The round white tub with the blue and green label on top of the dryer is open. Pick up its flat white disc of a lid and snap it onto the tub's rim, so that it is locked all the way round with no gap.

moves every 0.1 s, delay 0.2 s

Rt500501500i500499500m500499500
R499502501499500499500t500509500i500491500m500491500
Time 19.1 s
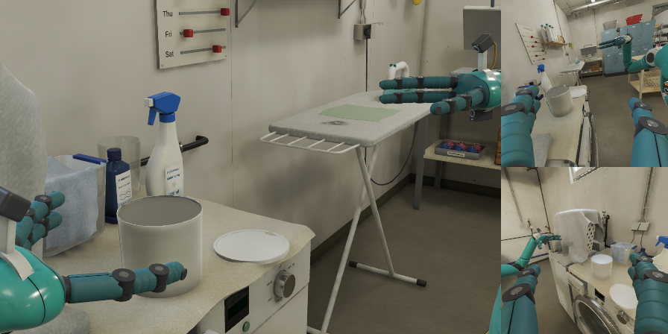C518 R557538451403507475475500597126t500425646i512574647m488574647e643601479 L464557367545506589586522455126t500575645i512426647m488426647e481608290

R497506503498501498500t500512500i500488500m500488500
R493514506496503497500t500511499i500489499m500489499
R490522510493505495500t500508499i500490499m500490499e519503489
R488525512492506494500t500506500i500489500m500489500e544487483
R489524512492506494500t500506500i500488500m500488500e553472482
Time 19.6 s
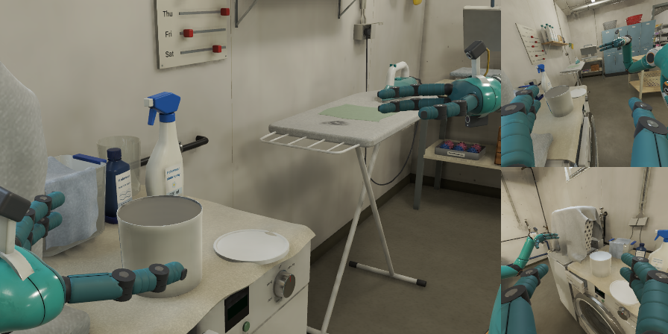C518 R555542453403509477478505597105t500438645i512560647m488560647e644603478 L464557367545506589586522455126t500575645i512426647m488426647e481608290

R490523511492505494500t500506500i500489500m500489500e543469485
R489524512492505494500t500507500i500495500m500495500e528477490
R486530515490507493500t500508500i500496500m500496500
R483536517488508491500t500504500i500499500m500499500
R482537518488508491500t500507501i500490500m500490500
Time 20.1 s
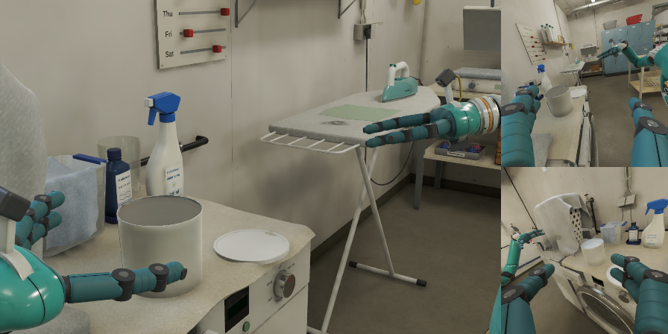C518 R549556459403518485489522597081t500448646i512546647m488546647e665592471 L464557367545506589586522455126t500575645i512426647m488426647e481608290

R481538518488508490500t500502500i500499500m500499500
R481538518487509490500t500504500i500497500m500497500
R482538518487509490500t500501499i500504500m500504500
R482538518488508490500i500503500m500503500
R482536518488508491500e488482513
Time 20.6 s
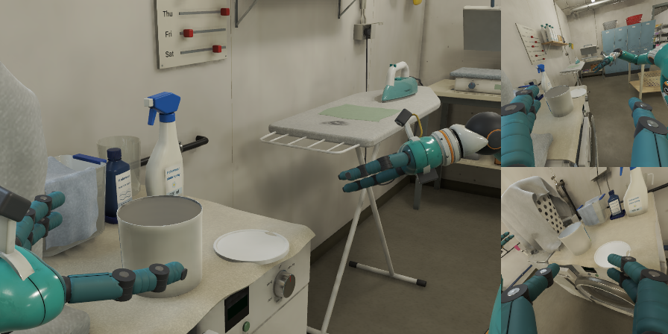C518 R539576469406532493509545589070t500455646i512542647m488542647e665585473 L464557367545506589586522455126t500575645i512426647m488426647e481608290

R484532516489508492500e488483512
R488526513492506493500e488487510
R492518509495504495500e489490508
R495510505497502497500
R498504502498501499500
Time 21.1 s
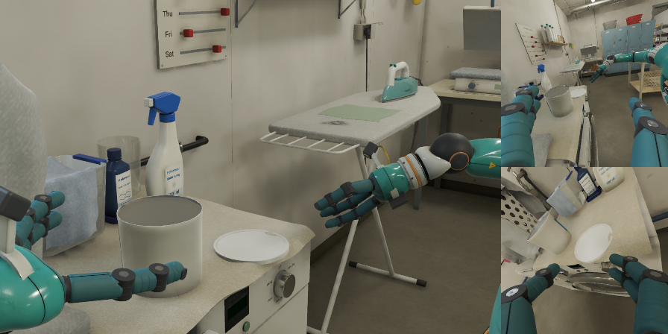C518 R531593477411545497527558577073t500455645i512544647m488544647e658577479 L464557367545506589586522455126t500575645i512426647m488426647e481608290

R499500501
hold
hold
hold
R500501499499501501500t500506500i500494500m500494500
R499503499497502502500t500512500i500488500m500488500
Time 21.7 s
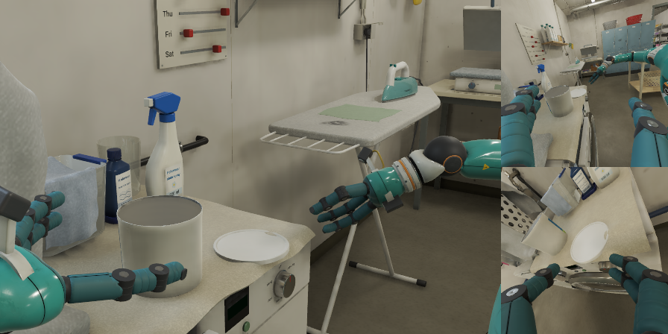C518 R530595478411546498529559575073t500455645i512544647m488544647e656575481 L464557367545506589586522455126t500575645i512426647m488426647e481609290

R498505498494503505500t500512500i500488500m500488500
R497507497491504507500t500512500i500488500m500488500
R497509496489506509500t500512500i500488500m500488500
R497510496488507510500t500505500i500496500m500496500
R497510496488507510500t500509498i500493498m500493498
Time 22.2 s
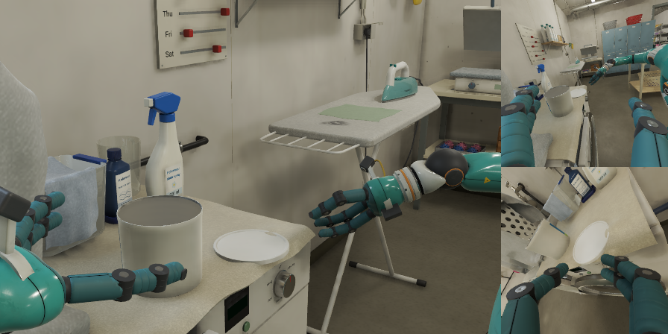C518 R529597477408539498528569567044t500470645i512530647m488530647e657581479 L464557367545506589586522455126t500575645i512426647m488426647e481609290

R496510496487507510500t500503500i500497500m500497500
R496510495487507511500t500503500i500496500m500496500
R496510495487507511500i500500501m500500501
R496511495487506510500t500513496i500490497m500490497
R496511495487506510500t500501500i500498500m500498500
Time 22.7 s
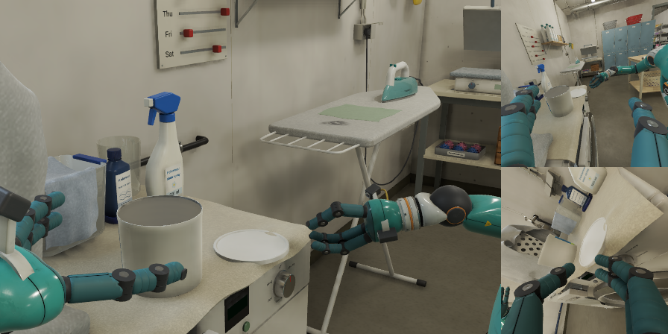C518 R527602475402520504520587545028t500478645i512523646m488523646e657605470 L464557367545506589586522455126t500575645i512426647m488426647e481609290

R496510495488507510500t500506499i500494499m500494499
R496510495488507511500t500494502i500503501m500503501
R495510495487507511500i500502501m500502501
R495510495487507510500i500503501m500503501
R494509495488507510500t500498501
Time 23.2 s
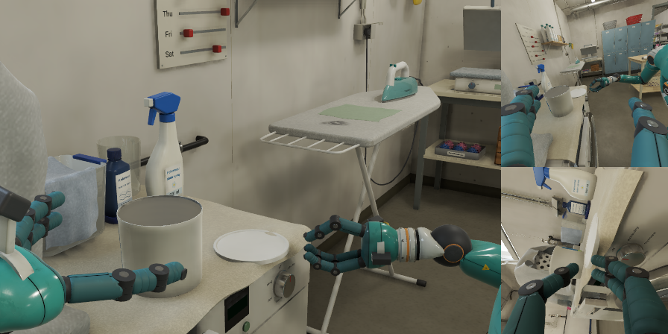C518 R525607473401503513506597522020t500482644i512518646m488518646e652627452 L464557367545506589586522455126t500575645i512426647m488426647e481609290

R491509497489506509500
R484506501492504506500e476514479
R477503504496502503500e473510493
R479501504
R486501503
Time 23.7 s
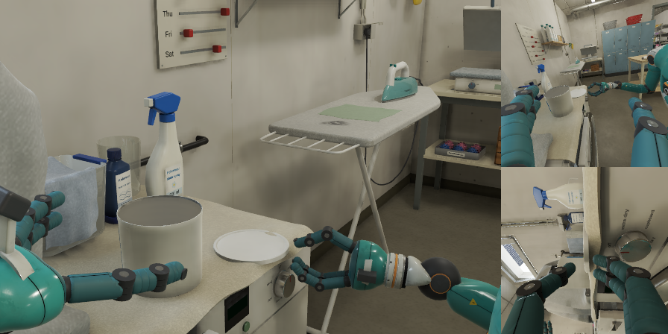C518 R519611473403492524492600503025t500478646i512520646m488520646e642641433 L464557367545506589586523455126t500575645i512426647m488426647e481608290

R493500501
R497500501
hold
hold
hold
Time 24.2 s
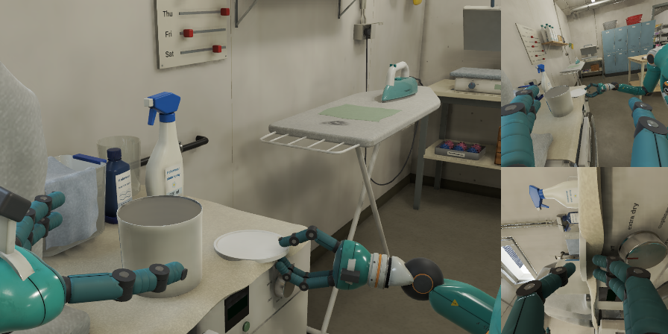C518 R514611474403491524492600503025t500478646i512520646m488520646e635643433 L464557367545506589586522455126t500575645i512426647m488426647e481608290

Ri500502501
hold
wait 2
Ri500502501
hold
hold
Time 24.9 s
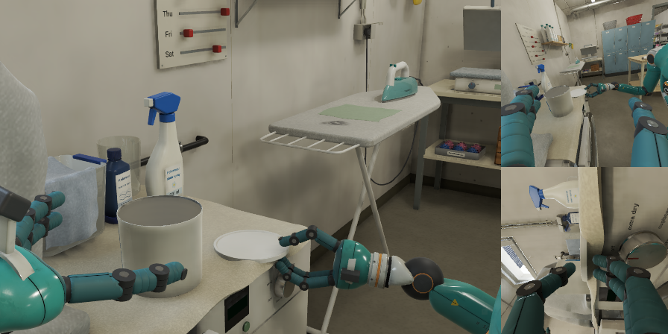C518 R514611474403492524492600503025t500478646i512520646m488520646e635643433 L464557367545506589586522455126t500575645i512426647m488426647e481608290

hold
Ri500502501
hold
hold
hold
hold
Ri500502501
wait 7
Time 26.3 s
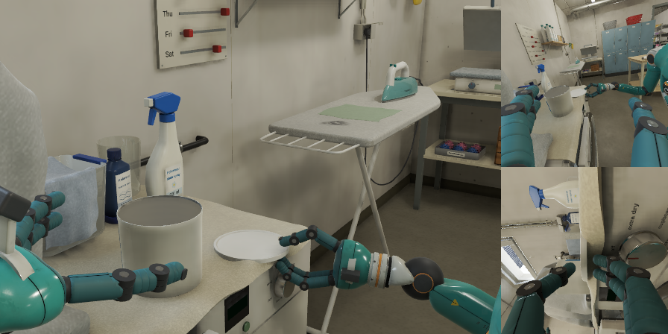C518 R514611474403492524492600503025t500478646i512520647m488520646e635643433 L464557367545506589586522455126t500575645i512426647m488426647e481608290

hold
hold
hold
hold
hold
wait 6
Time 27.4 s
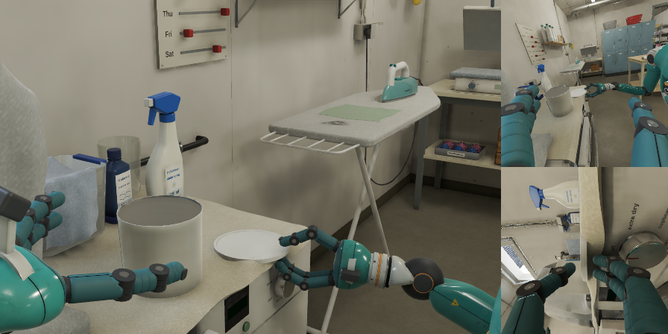C518 R514611474403492524492600503025t500478646i512521647m488520646e635643433 L464557367545506589586522455126t500575645i512426647m488426647e481608290

hold
hold
hold
hold
hold
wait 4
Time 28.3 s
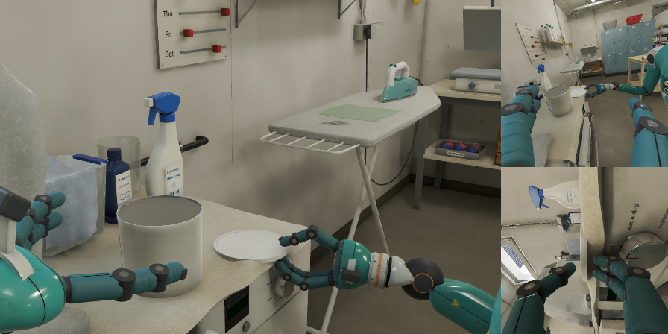C518 R514611474403492524492600503025t500478646i512521647m488520646e635643433 L464557367545506589586522455126t500575645i512426647m488426647e481608290

hold
hold
hold
hold
hold
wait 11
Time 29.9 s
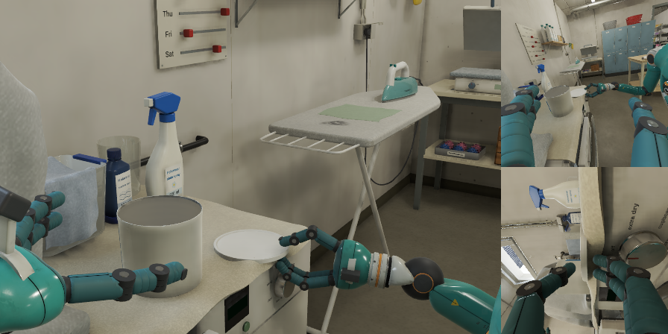C518 R514611474403492524492600503025t500478646i512521647m488520646e635643433 L464557367545506589586522455126t500575645i512426647m488426647e481608290

hold
hold
hold
Ri500503500
hold
hold
Ri500502501
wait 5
Ri500501501
hold
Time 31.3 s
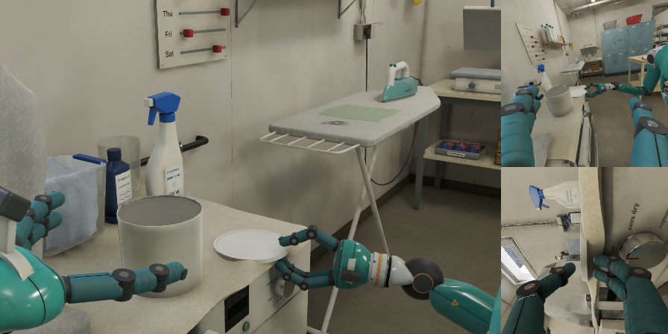C518 R514611474403492524492600503025t500478646i512521646m488520646e635643433 L464557367545506589586522455126t500575645i512426647m488426647e481608290

hold
hold
Ri500502501
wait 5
R498500501t500502500i500500501m500499500
R497499501t500503499i500498500
Rt500509497i500493498m500493498
R497498501t500505500i500496500m500496500
Ri500497501m500496501
Rt500496501i500499501m500497501
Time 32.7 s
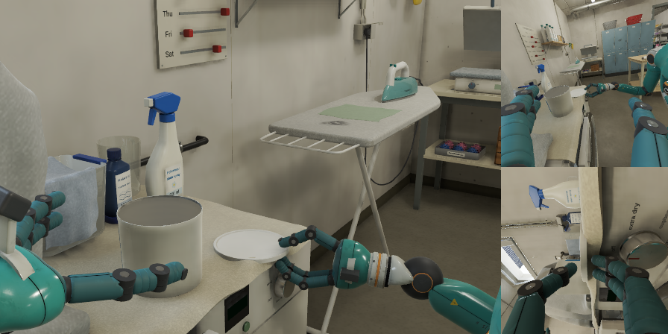C518 R514611474403492524492600502018t500482645i512517646m488518646e634643433 L464557367545506589586522455126t500575645i512426647m488426647e481608290

Rt500502500i500501501m500499500
Rt500510497i500496499m500494498
Rt500518493i500491497m500489495
Rt500520490i500487495m500486494
Rt500518491i500488495m500486494
